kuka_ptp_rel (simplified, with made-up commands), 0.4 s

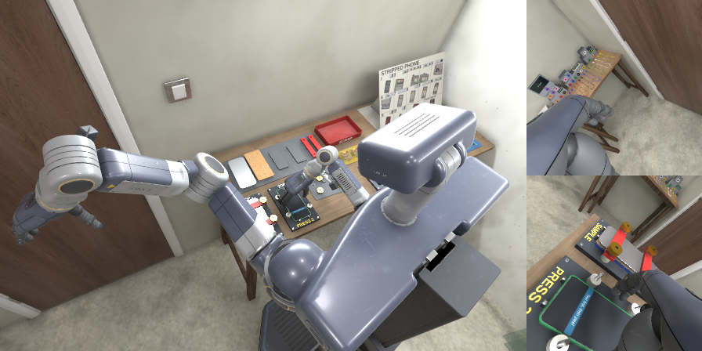R joints 47 9 -46 105 43 -98 -67, 382 -120 900, 3 0 -100, 21 98 0, 84, tips 15 -3 124, 24 96 125, 6 96 125, -10 40 64, -22 41 58. L joints 10 107 44 73 -73 -107 -26, 423 528 1367, 0 0 -100, -59 -80 0, 96, tips 15 12 123, 21 -106 124, 4 -106 125, -13 -107 122, -28 -104 102. Torso joints 657. Base. Camera -26 409 1919, 45 -40 -80, -62 -79 4

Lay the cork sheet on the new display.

R: PTP_REL {A1 -7.55, A2 14.73, A3 2.27, A4 -6.73, A5 8.69, A6 1.45, A7 8.46}
R: GRIP(83.6)
R: SET_ring({ring_x 0.0, ring_y 0.3, ring_z 1.5})
R: SET_little({little_x 0.9, little_y -2.0, little_z 1.6})
L: PTP_REL {A1 0.02, A2 -0.01, A3 0.02, A4 -0.08, A5 0.02, A6 0.03, A7 0.06}
